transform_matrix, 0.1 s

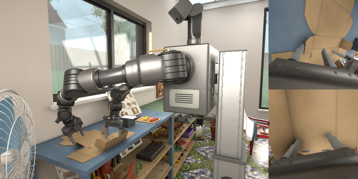R 566 -33 16, -2 20 -98, 99 13 0, 90. L 668 166 61, 9 -46 -88, -6 -89 46, 60. Base. Camera -152 871 447, 52 -85 -10, -86 -52 -1
right matrix: -0.124 0.992 -0.024 0.566 0.972 0.127 0.196 -0.033 0.198 0.001 -0.980 0.016; gripper: 0.090
left matrix: 0.994 -0.059 0.088 0.668 -0.011 -0.886 -0.464 0.166 0.106 0.461 -0.881 0.061; gripper: 0.060
base: 0.000 0.000 0.000

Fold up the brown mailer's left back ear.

right matrix: -0.126 0.992 -0.028 0.565 0.971 0.129 0.200 -0.032 0.202 -0.002 -0.979 0.005
left matrix: 0.995 -0.065 0.081 0.669 -0.012 -0.848 -0.529 0.143 0.103 0.526 -0.844 0.075
